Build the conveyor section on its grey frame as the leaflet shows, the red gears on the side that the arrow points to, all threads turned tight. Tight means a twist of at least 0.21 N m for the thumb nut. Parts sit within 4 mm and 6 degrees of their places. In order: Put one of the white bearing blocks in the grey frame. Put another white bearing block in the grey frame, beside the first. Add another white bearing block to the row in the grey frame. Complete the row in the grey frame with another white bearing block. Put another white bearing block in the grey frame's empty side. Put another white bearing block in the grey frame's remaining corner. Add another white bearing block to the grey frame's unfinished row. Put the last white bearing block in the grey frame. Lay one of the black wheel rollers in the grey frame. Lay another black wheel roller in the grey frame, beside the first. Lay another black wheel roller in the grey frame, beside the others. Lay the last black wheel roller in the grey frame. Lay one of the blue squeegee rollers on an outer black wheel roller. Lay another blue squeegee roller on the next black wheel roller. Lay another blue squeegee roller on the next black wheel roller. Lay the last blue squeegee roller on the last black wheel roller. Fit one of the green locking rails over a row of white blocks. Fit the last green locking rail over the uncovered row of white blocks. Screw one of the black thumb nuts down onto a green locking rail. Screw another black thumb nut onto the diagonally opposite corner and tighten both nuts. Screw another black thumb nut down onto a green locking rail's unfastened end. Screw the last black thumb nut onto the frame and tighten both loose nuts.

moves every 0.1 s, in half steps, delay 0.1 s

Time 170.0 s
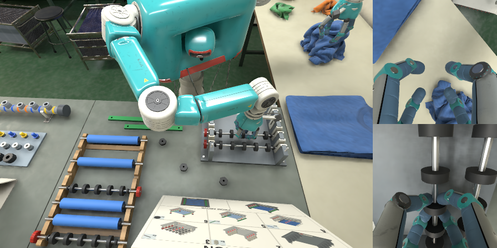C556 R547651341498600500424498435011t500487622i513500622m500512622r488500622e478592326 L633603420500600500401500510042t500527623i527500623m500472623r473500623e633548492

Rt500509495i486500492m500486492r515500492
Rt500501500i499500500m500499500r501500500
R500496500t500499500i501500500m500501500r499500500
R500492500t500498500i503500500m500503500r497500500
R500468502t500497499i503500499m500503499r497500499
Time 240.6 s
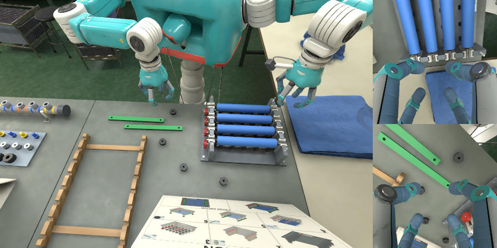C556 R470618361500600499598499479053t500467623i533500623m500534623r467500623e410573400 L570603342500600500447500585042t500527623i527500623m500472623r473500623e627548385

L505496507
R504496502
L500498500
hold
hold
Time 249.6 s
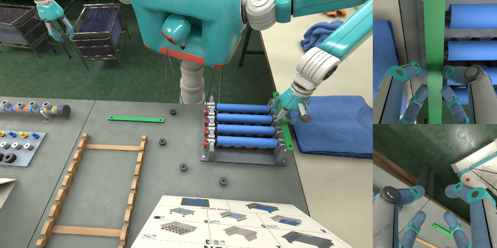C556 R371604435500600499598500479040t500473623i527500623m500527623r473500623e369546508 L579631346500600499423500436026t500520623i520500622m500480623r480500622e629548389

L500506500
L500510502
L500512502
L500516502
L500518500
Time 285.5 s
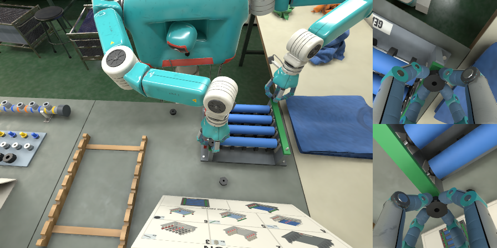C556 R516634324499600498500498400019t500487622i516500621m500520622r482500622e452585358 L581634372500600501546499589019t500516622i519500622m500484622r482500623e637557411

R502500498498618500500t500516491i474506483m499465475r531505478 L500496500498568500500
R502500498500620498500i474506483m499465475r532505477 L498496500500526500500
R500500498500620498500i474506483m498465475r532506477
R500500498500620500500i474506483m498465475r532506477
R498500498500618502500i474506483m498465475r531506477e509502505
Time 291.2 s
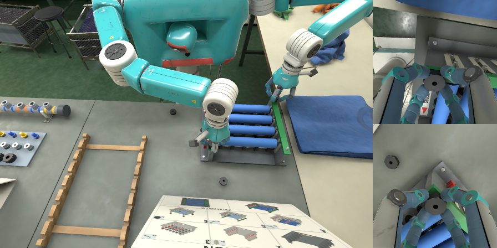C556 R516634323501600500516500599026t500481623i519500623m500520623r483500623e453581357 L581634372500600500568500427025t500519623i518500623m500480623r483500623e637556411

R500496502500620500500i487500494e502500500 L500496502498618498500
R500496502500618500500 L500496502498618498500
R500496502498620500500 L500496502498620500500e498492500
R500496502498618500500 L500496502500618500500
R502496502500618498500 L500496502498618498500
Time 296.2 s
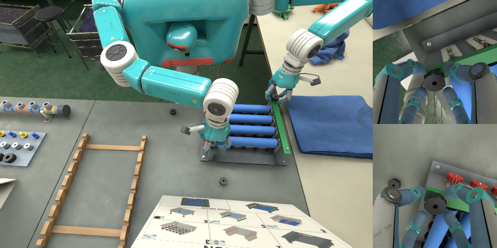C556 R516634322500600500545500589038t500474623i526500623m500526623r474500623e453581358 L581634372499600500543500410038t500526623i525500623m500474623r474500623e637556411

R500496502500382500500 L500498502502382500500
R498496502500382502500 L500496500502382500500
R500498502500382502500 L500496502500382500500e500496500
R502498502500390500500 L500498502500390502500
R500498502500432500500 L500498502500432502500
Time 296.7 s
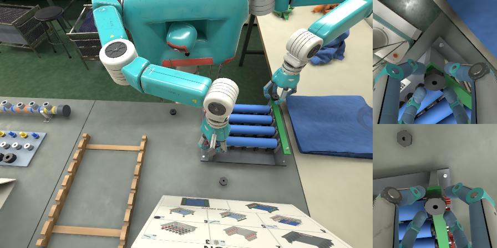C556 R516634323500600500439500579038t500474623i526500623m500526623r474500623e453579358 L581634372500600500600500500038t500526623i525500623m500474623r474500623e637557410

R500498502500476500500 L500498502500474500500
R500496500
hold
Rt500505500i495500500m500496500r505500500 L500498500500502500500t500496500i497500500m500504500r504500500
R500498502500504500500t500506500i494500500m500495500 L500498500500506500500i496500500r505500500
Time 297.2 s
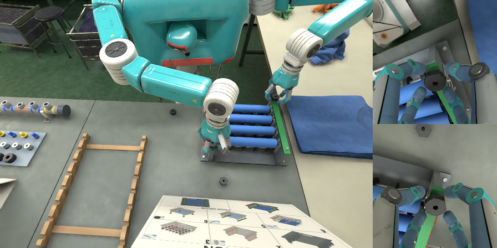C556 R516634322500600500418500557038t500474623i526500623m500526623r474500623e453579358 L581634372500600500595500530038t500526623i525500623m500474623r474500623e637557411

R500498502500510500500t500506500m500495500r505500500 L500498502500510500500t500496500m500505500r505500500
R500498502500512500500t500506500i494500500m500495500r506500500 L500496502500512500500t500496500i496500500m500505500r505500500
R500496502500518500500t500506500i494500500m500495500r506500500 L500496502500520500500t500496500i496500500m500505500r505500500
R500496502500556500500t500506500i499500500m500495500r503500500 L502498502500556500500t500496500i496500500m500505500r505500500
R500498502500598500500t500503500i497500499m500499500r503500499 L502498502498596500500i501500500m500505500r500500499
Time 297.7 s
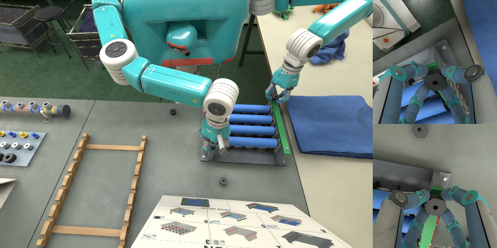C556 R516634322500600500424500565024t500483624i520500624m500520623r480500624e453580358 L581634372500600500598500520026t500520623i521500623m500480623r480500624e637557411

R500498502500616500500t500505497i490500496m500493497r509500496e500500500 L500498502498614500500t500498499i497500499m500503499r505500498e498496498
R500498502500618500500t500509494i483500492m500487493r515500492 L500498502498618498500t500494497i490500496m500510495r511500495
R500498502498618500500t500512493i479500490m500483491r519500491 L500498502498620498500t500490495i483500492m500515491r518500492
R500498502498618500500i480500490r518500491 L500498502500620500500t500489495i482500492m500517491r518500491
R500496502500620500500 L502498500500618500500t500490495i483500492m500516492
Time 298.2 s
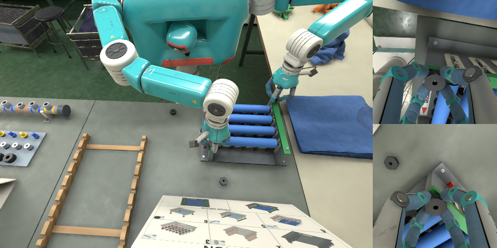C556 R516634322500600500516500599020t500484623i519500624m500518623r481500623e453580358 L581634372500600500568500427022t500518623i519500623m500482623r481500623e637557411

R500496502500618500500i481500490e500502500 L502496500498618500500i484500492e498496500
R500496502500618500500 L500496500498618500500
R500496502500618500500 L500496500498618500500
R500496502498620500500 L500496500498620500500
R502496502498618500500e498504502 L500496500498618500500
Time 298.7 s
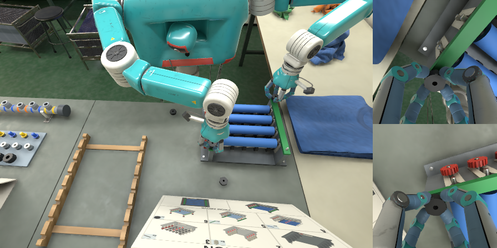C556 R516634323500600501596500529020t500484623i519500624m500518623r481500623e453582358 L581634372500600501464501407021t500517622i519500623m500483623r481500623e637557410

R502496502500620498500 L500498500498620500500
R500496502500620498500 L500498500498620500500e498498498
R502498502500620500500 L500496500498620500500
R502496502500618500500 L500496500498618500500
R502496502500620500500e502502500 L500498500498618500500
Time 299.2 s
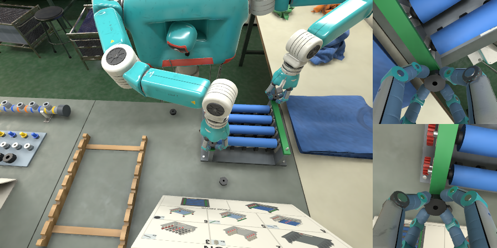C556 R516634323500600501568500426020t500484623i519500624m500518623r481500623e453584358 L581634372500600501400500492021t500517622i519500623m500483623r481500623e637557410

R502498502498620500500 L500498500498620500500e498496500
R502496502498618500500 L500496500498620500500
R500496500500618500500 L500496500498620500500
R500498500500620500500 L498498502498620500500
R500498502500620500500 L498498502498618500500
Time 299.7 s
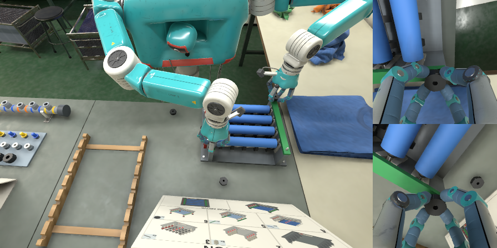C556 R516634323500600500463500407020t500484623i519500623m500518623r481500623e454586358 L581634372500600500450500586021t500518622i519500623m500483623r481500623e637557410

R500496502498618500500e502504502 L500498502500618498500e498496498
R500498500498618500500 L500496502500618498500
R500498500500618500500 L500498502498618500500
R500496502500610500500 L500498502498610500500
R500496502500570500500 L500496502500570500500
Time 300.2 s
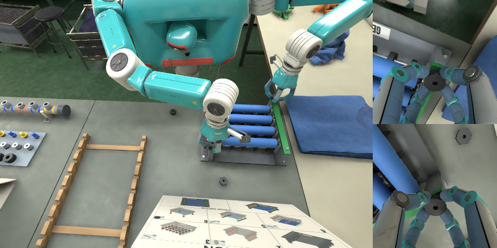C556 R516634323500600500400500493020t500484623i519500623m500518623r481500623e455588359 L581634372500600500556500583021t500518622i519500623m500483623r481500623e637557410

L500496502500526500500
R500496502500504500500
hold
Rt500508496i486500494m500488495r514500494 L500498502500498500500t500493497i487500495m500511495r513500495
R500496502498494500500t500503498i495500498m500496498r505500498 L500496502500494500500t500498499i496500498m500504498r505500498
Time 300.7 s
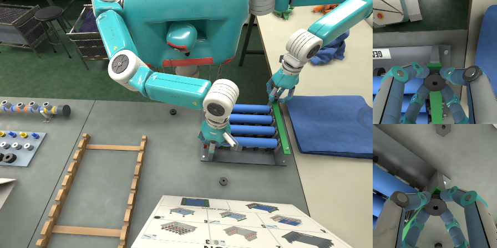C556 R516634323500600500403500524020t500484623i519500623m500518623r481500623e455589360 L581634372500600500579500562021t500518622i519500623m500483623r481500623e638557411

R500496502500490500500t500499500i501500500m500501500r499500500 L500496502500490500500t500501500i501500500m500499500r499500500
R500496502500488500500t500498500i502500500m500502500r498500500 L500498502500490500500t500502500i502500500m500498500r498500500
R500496502500480500500t500497500i503500500m500503500r497500500 L500498500500482500500t500503500i503500500m500497500r497500500
R498498502500444500500t500496500i504500500m500504500r496500500 L500496500500444500500t500504500i504500500m500496500r496500500e496492498
R498498502500404500500t500493500i505500499m500506500r495500500e495488493 L500496502502404500500t500505500i504500500m500494500r496500500
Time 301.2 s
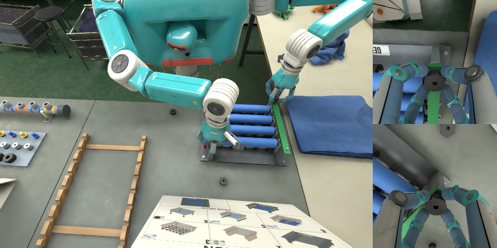C556 R516634323500600500401500513025t500482623i522500624m500520623r479500624e455589360 L581634372500600500572500570027t500520623i522500623m500480623r479500623e638557410

R498496500500386500500t500494500i503500499m500504500 L500498502502386500500
R500496500500384500500t500495500 L500498502500382500500r498500500
R500498502500382500500t500498500m500501500 L502498502500380502500
R500496502500380500500 L500498502500380502500
R500496502500382500500 L500496502502382500500
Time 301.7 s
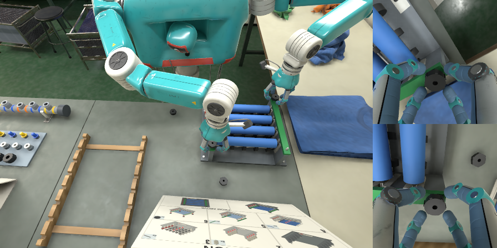C556 R516634323500600500437500423037t500474623i526500623m500525623r474500624e454587359 L581634372500600500478500597037t500525623i525500623m500475623r475500623e637557410

R500498500500382500500e498486498 L500496502502382500500e498496498
R500498500500382500500 L500498500500382500500
R500496502500382500500 L500498502500382500500
R500496502500382500500 L500498502500382502500
R500496502500380500500 L500498502500380502500e500496502
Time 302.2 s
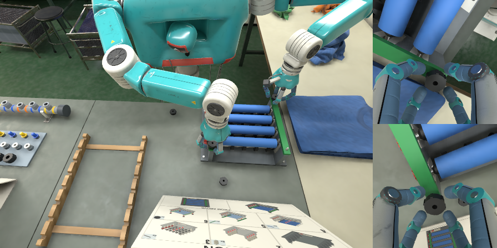C556 R516634323500600500542500409038t500474623i526500623m500525623r474500624e453584358 L581634372500600500403500523037t500525623i525500623m500474623r475500623e637557410

R500498502500380502500 L500498502502382500500
R500498502500382500500 L500496500502382500500
R502498502500382500500 L500498502500380500500
R500496500500382500500e498490498 L500498502500380500500
R500496502500382500500 L500496502500382500500e498496500
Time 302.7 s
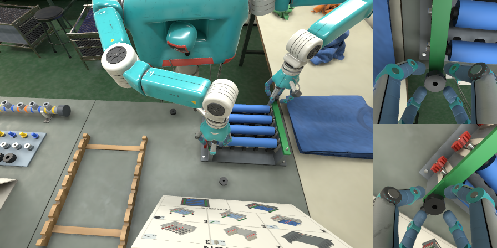C556 R516634323500600500600500499038t500474623i526500623m500525623r474500624e453583358 L581634372500600500438500422037t500525623i525500623m500474623r474500623e637557410

R498496502500382500500 L500496500500382500500
R500496502500382500500 L500496502502382502500
R502498502500382500500 L500498502502382502500
R502498502500380500500 L500498502500382500500e498498498
R500498502500380500500 L500498502502380500500
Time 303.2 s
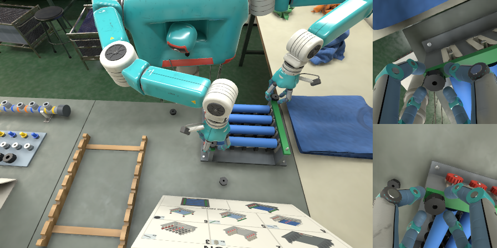C556 R516634323500600501545499589038t500474623i526500623m500525623r474500624e453581358 L581634372500600500543500410037t500525623i525500623m500474623r474500623e637557411

R498496500500382500500 L500496500502382500500
R500496502500382500500e498492500 L502498502502382500500
R500498502500380500500 L500498502500382500500
R500498502500388500500 L500498502500390500500
R500498502500432500500 L500498502500430500500
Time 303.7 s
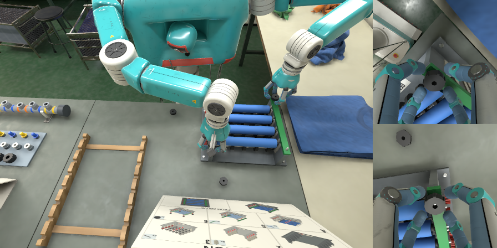C556 R516634323500600501439500579038t500474623i526500623m500525623r474500624e453580358 L581634372500600500600500499037t500525623i525500623m500474623r474500623e637557410

R500496502500476500500 L500498500500474500500
hold
hold
R500498500498506500500t500504500i496500500m500496500r505500499 L500496502500506500500t500497501i496500500m500504500r505500500
R500498500498510500500t500505500i495500500m500495500r506500499 L500496502500510500500t500496501i495500500m500505500r506500500
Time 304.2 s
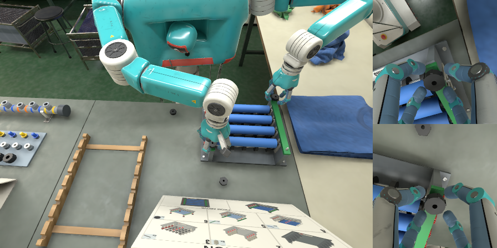C556 R516634323500600501418500557038t500474623i526500623m500525623r474500624e453580358 L581634372500600500595500530037t500525623i525500623m500474623r474500623e637557410

R500498502500512500500t500505500m500495500r506500500 L500496502500512500500t500496500i495500500
R500496502500520500500t500505500i495500500m500495500r505500500 L500498502500520500500t500494500i495500500m500505500r506500500
R500498502500556500500t500505500i495500500m500495500r505500500 L500498502498556500500t500494500i495500500m500505500r506500500e498494500
R500498502500596500500t500501500i495500500m500499500r505500500e500498500 L498498502498596500500t500497500i495500500m500501500r506500500
R500498502500614498500i497500500r501500500 L498498502498614500500t500497499i497500499m500504499r504500499
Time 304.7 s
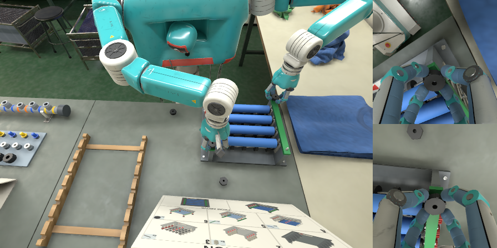C556 R516634323500600500434500575027t500480624i520500623m500521624r481500623e453580357 L581634372500600500600500505027t500520624i520500623m500479624r482500624e637557410

R500498502498618498500t500506497i494500497m500492497r506500497 L500498502498618498500t500492496i491500495m500510495r509500495
R500498502500618500500t500511496i488500494m500485494r512500494 L500498502498618498500t500488494i485500492m500516493r515500492
R500498502500618500500t500514494i483500491m500481491r517500491 L498498502498618498500t500487493i483500491m500518491r517500490e497498496
R500498502500618500500t500513494i484500492 L500498502498618500500m500517492
R500496502498620498500e500500498 L499496504498620500500i484500492r515500492
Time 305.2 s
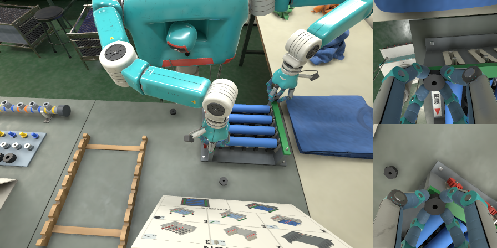C556 R516634323500600500537500593024t500481623i518500623m500519623r483500623e452581357 L581634372500600499551499414025t500519623i518500623m500481623r484500623e637557410

R502496502498620500500 L499496504498620498500
R502496502500618500500 L500498502498620498500
R500496502500618498500 L500496502500618500500
R500496502498618498500 L500496502498618500500e500496502
R502496502500618498500 L500496502498618500500
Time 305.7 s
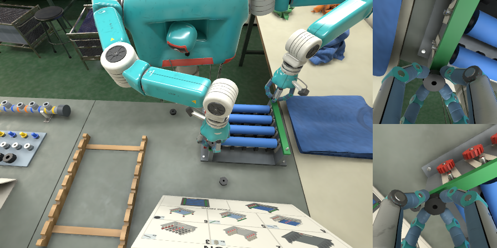C556 R516634323500600499600500507024t500481623i518500623m500519623r483500623e453583358 L581634372500600500444500417024t500519623i518500623m500481623r484500623e638557410

R502498502500620498500e504502501 L500496502498620500500
R502496500500620500500 L500498502498618500500
R502496500498618500500 L500496502498618500500
R502498500498618500500 L500496502498620500500e498496500
R502496500498620498500 L500498502498620498500
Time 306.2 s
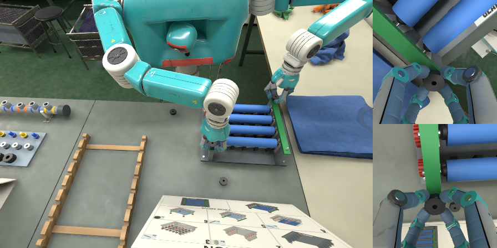C556 R516634323499600500550500413024t500481623i518500623m500519623r483500623e453584358 L581634372499600500401499514024t500518623i518500623m500481623r484500623e638557411

R502496500498620498500 L500496502498620500500
R500498500498618498500e500504500 L500496502498618500500
R500496500500618500500 L500498502498618500500
R500496500500620500500 L500498502498620498500
R500498502498620500500 L500496502498618498500e498496498
